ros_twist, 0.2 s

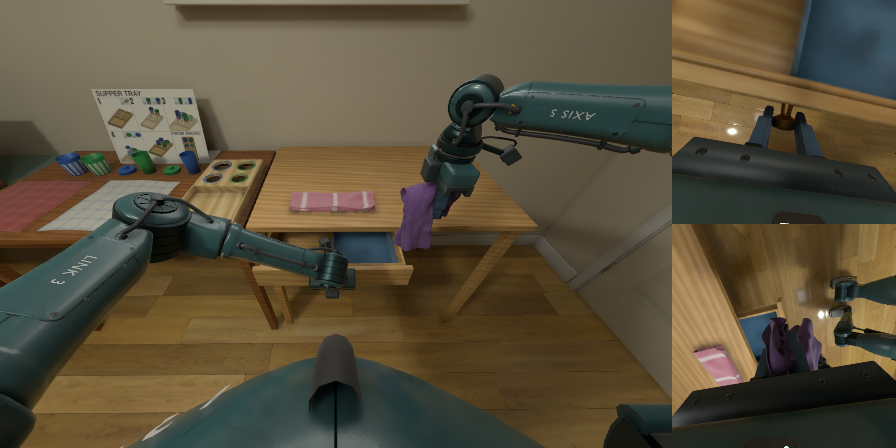R 480 -207 293, 0 0 -100, -100 -1 0, 14. L 463 8 28, 41 0 -91, 0 -100 0, 30. Base. Head 0 43. Camera 113 0 595, 73 0 -68, 0 -100 0

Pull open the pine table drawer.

right_twist: {linear: {x: 0.000, y: 0.000, z: 0.000}, angular: {x: 0.00, y: 0.00, z: 0.00}}
right_gripper: {position: 0.009}
left_twist: {linear: {x: -0.219, y: -0.002, z: 0.000}, angular: {x: 0.00, y: 0.00, z: 0.00}}
left_gripper: {position: 0.020}
cmd_vel: {linear: {x: 0.000, y: 0.000}, angular: {z: 0.00}}
head: {pan: 0.00, tilt: 0.00}
